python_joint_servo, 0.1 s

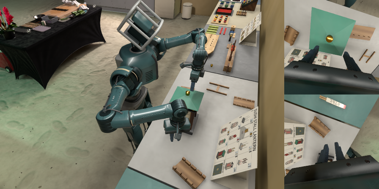R joints 123 75 -111 107 -78 98 -90, 399 -388 320, -1 1 -100, -86 -51 0, 21. L joints 109 18 -89 99 109 -94 -98, 395 12 352, -1 1 -100, 0 100 1, 80. Torso joints 480. Base. Camera 502 -935 1086, -33 67 -66, 91 41 -4
right.servo_j([2.149, 1.314, -1.942, 1.863, -1.370, 1.712, -1.566])
right.gripper.move(0.021)
left.servo_j([1.904, 0.307, -1.556, 1.721, 1.907, -1.646, -1.713])
left.gripper.move(0.080)
torso.move(0.480)
base.move(0.000, 0.000, 0.000)

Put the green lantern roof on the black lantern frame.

left.servo_j([1.919, 0.312, -1.578, 1.700, 1.912, -1.639, -1.448])
